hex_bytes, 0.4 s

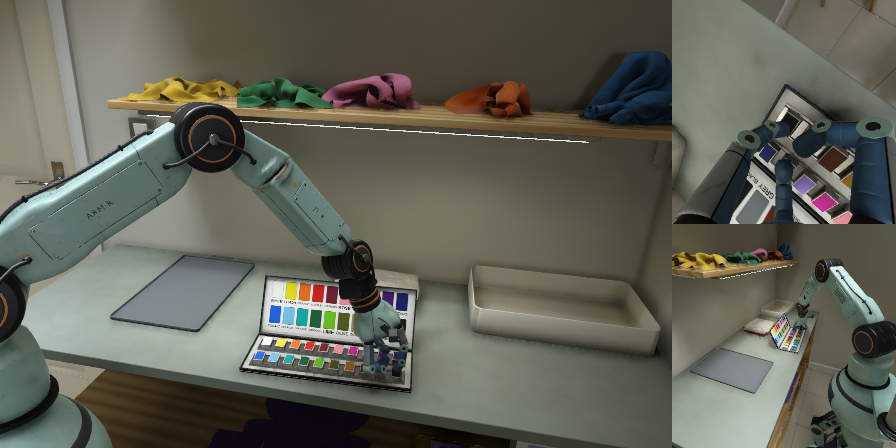R 135 625 832, 42 91 -6, -90 42 15, 10, tips 0 -1 146, 16 9 108, -17 9 109. Base. Camera 1476, 1 36 93, 100 -2 0

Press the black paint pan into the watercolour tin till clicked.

7FF7AE72580680C809EEC8008127FF800800800800800800800800800
